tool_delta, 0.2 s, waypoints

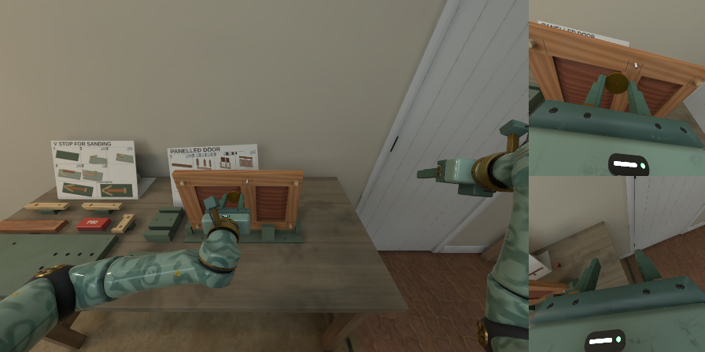R 442 264 362, 16 62 77, 98 0 -21, 62. L -91 362 382, -1 15 99, 100 0 1, 39. Base. Head 0 36. Camera 645, 0 59 81, 100 0 0

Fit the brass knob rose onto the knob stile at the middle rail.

R500500500500500500500 L521530505499514500489 B500500500
